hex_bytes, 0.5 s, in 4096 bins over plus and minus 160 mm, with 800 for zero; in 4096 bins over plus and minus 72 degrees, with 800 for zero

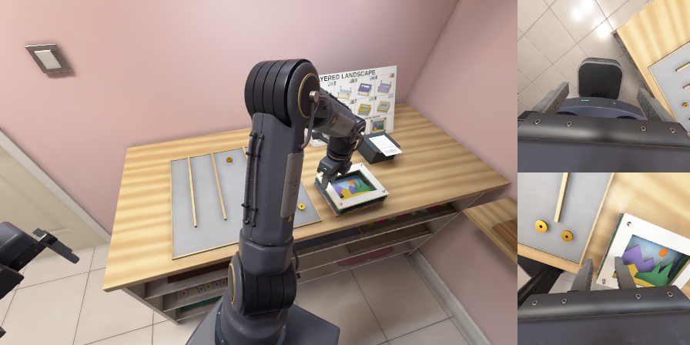R 231 577 483, 1 100 1, 73 -1 69, 34. L -362 400 105, 0 100 0, 43 0 90, 110. Base. Head -64 48. Camera 692, 0 74 67, 100 0 0

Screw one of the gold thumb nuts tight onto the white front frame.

92E460A1E8038036E8B15800800800800800800000800800800800800
